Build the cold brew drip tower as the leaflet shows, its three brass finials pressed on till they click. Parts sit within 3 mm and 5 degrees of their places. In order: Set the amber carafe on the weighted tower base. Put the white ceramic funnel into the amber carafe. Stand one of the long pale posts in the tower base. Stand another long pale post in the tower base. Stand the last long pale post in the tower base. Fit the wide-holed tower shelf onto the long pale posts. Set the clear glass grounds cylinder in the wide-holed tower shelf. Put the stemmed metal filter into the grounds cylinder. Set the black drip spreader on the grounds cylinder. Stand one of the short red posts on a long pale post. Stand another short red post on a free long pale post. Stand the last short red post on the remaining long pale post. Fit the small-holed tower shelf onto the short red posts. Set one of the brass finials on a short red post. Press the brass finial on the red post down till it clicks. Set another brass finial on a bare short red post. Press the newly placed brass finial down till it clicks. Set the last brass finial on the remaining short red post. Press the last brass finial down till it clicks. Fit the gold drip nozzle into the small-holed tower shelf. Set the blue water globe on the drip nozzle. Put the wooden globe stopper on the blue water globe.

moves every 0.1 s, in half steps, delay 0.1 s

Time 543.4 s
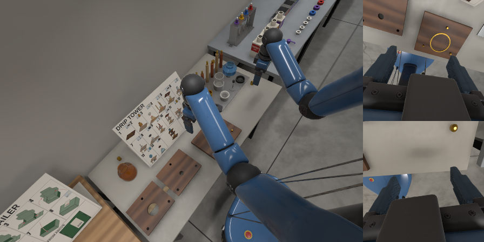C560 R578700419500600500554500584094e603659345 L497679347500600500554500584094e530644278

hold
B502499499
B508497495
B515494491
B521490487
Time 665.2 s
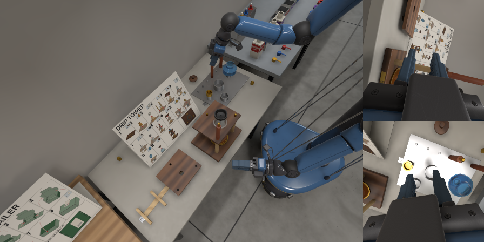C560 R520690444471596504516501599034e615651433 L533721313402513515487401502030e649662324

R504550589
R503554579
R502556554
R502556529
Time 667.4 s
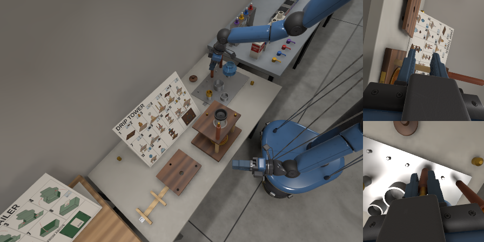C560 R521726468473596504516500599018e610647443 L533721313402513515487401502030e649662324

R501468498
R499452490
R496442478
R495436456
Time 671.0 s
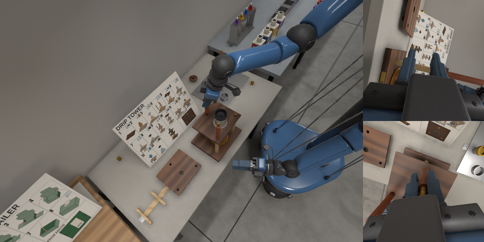C560 R507680369474596504516500599018e596630399 L533721313402513515487401502030e649662324

R500512500
R500506500
hold
hold
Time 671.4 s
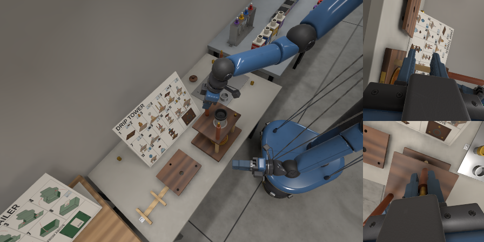C560 R507682369474596504516500599018e596630400 L533721313402513515487401502030e649662324

R500500500500500500513
hold
hold
hold
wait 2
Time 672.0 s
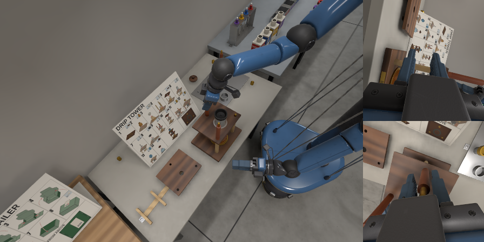C560 R507682369474596504516500599031e596630399 L533721313402513515487401502030e649662324

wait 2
R500478500500500500503
R500454500
R500440500
R502436501
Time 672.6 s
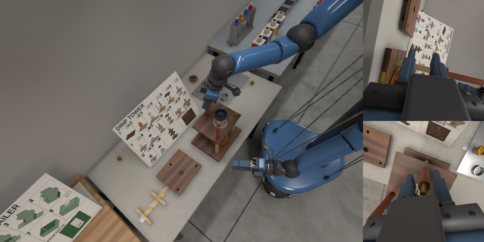C560 R507678369474596504516500599034e595629399 L533721313402513515487401502030e649662324

R502436501
R502440508
R507456531
R514476559501500502500
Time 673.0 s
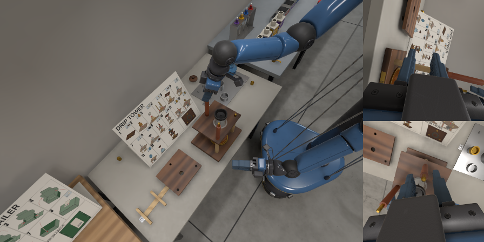C560 R508664370474596504516500599034e594627399 L533721313402513515487401502030e649662324

R520498582
R526512599501500502500
R525520603501500502500
R524524601501500504500
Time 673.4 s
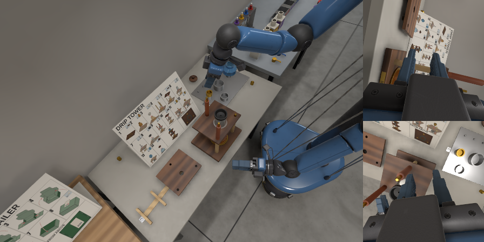C560 R512662387472596504516500599034e598636408 L533721313402513516487401502030e649662324

R526528599
R526530599501500504500
R524530599
R524532599501502504500
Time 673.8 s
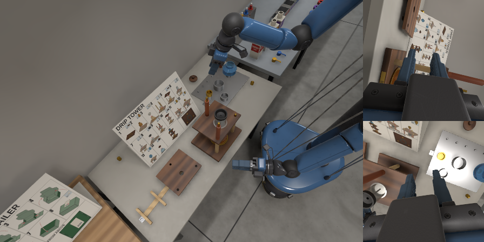C560 R517668409469595504516500599034e607645419 L533721313402513516487401502030e649662324

R524534599501502504500
R525534597501500504500
R525536595501500504500
R525538597501500504500
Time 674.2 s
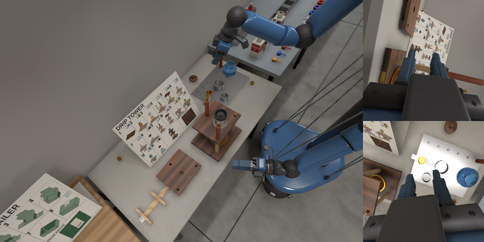C560 R523676434466594505516501599034e618653430 L533721313402513516487401502030e649662324

R523536596501500504500
R523538596504500505500
R525542595
R525542595501500504500
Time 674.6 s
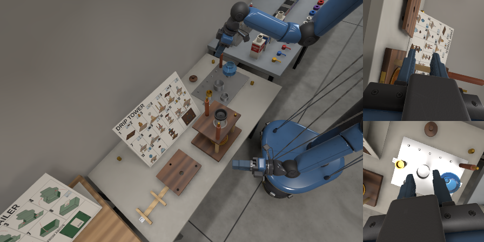C560 R529685455463593506516500599034e625655437 L533721313402513515487401502030e649662324

R522544594
R523548591501502504500
R522554587
R520558580501500502500
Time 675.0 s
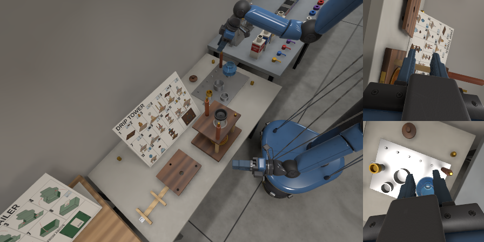C560 R534696476461592506516500599034e629656442 L533721313402513515487401502030e649662324

R515558558
R510560533501500502500
R504558513
R501556502
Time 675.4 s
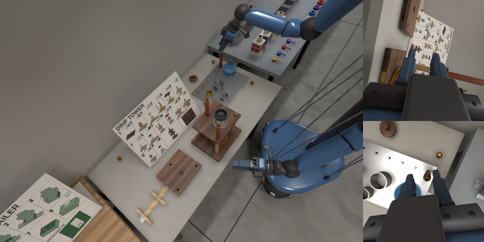C560 R536708487460592506516501599034e630656445 L533721313402513515487401502030e649662324

R499556498
R499556498
R500550500
R500538500
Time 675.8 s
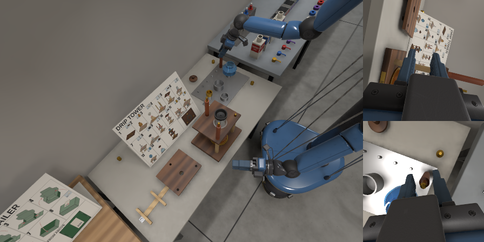C560 R536720487460591506516500599034e629656445 L533721313402513515487401502030e649662324

R500520500
hold
hold
hold
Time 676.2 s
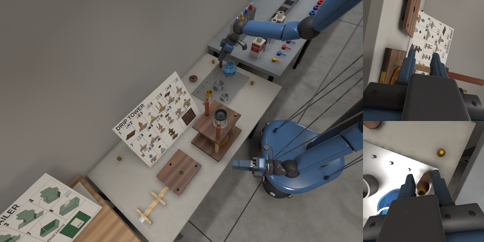C560 R536726487460591506516500599034e628655446 L533721313402513515487401502030e649662324

R502500499500500500466
hold
hold
hold
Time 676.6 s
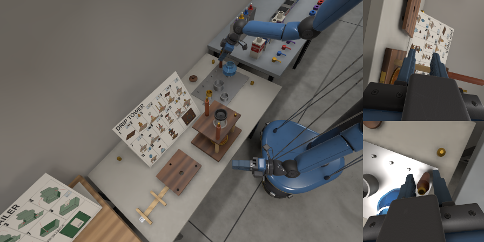C560 R537726487460591506516500599023e629655445 L533721313402513515487401502030e649662324

hold
hold
R500498500
R500484500
R499466498
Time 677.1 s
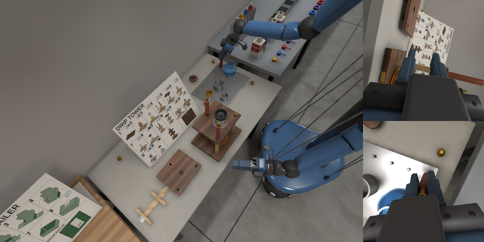C560 R537726487460591506516500599018e629655445 L533721313402513515487401502030e649662324

R495452491
R491446478
R484442453500498500500
R477442432500496500500
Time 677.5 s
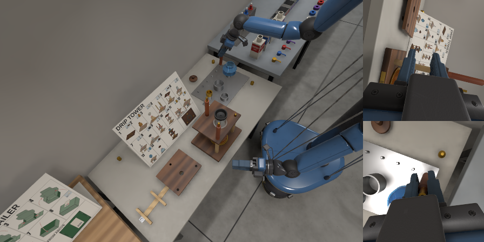C560 R535715483460591506516500599018e630656443 L533721313402513515487401502030e649662324

R476446420500494500500
R478448415500494500500
R482452413500494500500
R484454411499494498500
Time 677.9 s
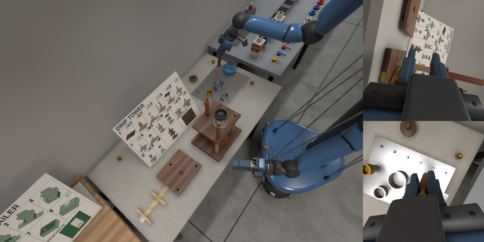C560 R531704468460591505512500599018e630657439 L533721313402513515487401502030e649662324

R485456410499494498500
R487458410500494500500
R491460409498494501500
R493460406498492501500
